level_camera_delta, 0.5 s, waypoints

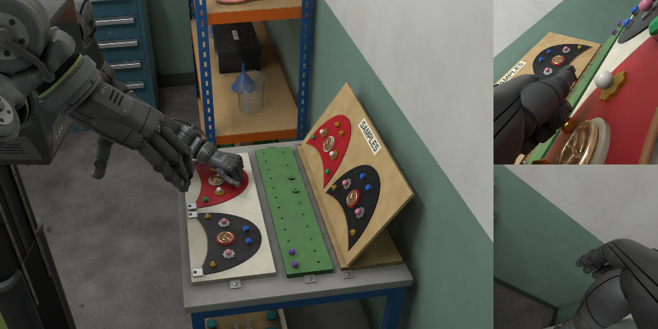R -127 377 490, 0 100 0, 100 0 -5, 81, tips 13 -10 103, 18 89 104, 3 90 105, -11 90 102, -24 88 86. L -35 932 1136, 54 82 -18, -65 54 53, 0, tips 45 -84 66, 19 -39 47, 4 -38 45, -10 -35 39, -24 -36 37. Base. Camera 923, -1 60 80, 100 2 0

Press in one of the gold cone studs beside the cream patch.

R497500499500500500500 L498515502500500500501t500500500i500498499m500498499r500498500l499499499 B500500500
